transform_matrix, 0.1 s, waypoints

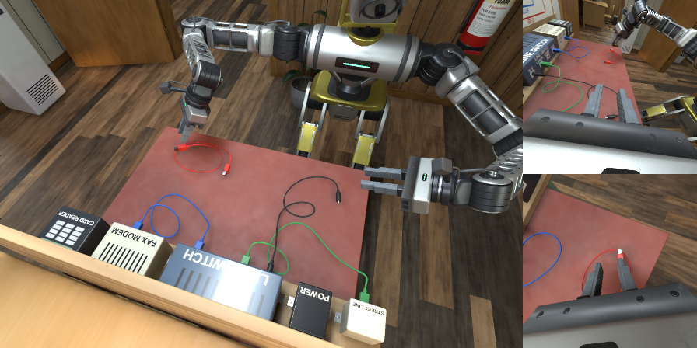R 396 -444 88, 33 -41 -85, -79 -61 -1, 27. L 469 82 181, -11 -93 -34, -99 12 0, 27. Base. Camera 867 -15 702, -53 -21 -82, -32 95 -4
right matrix: 0.512 -0.795 0.326 0.396 -0.682 -0.607 -0.409 -0.444 0.522 -0.013 -0.853 0.088; gripper: 0.027
left matrix: -0.040 -0.993 -0.113 0.469 -0.342 0.120 -0.932 0.082 0.939 0.002 -0.344 0.181; gripper: 0.027
base: 0.000 0.000 0.000

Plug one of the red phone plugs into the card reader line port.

right matrix: 0.490 -0.816 0.307 0.383 -0.696 -0.578 -0.426 -0.461 0.525 -0.005 -0.851 0.065
left matrix: -0.040 -0.993 -0.113 0.469 -0.342 0.120 -0.932 0.082 0.939 0.002 -0.345 0.180
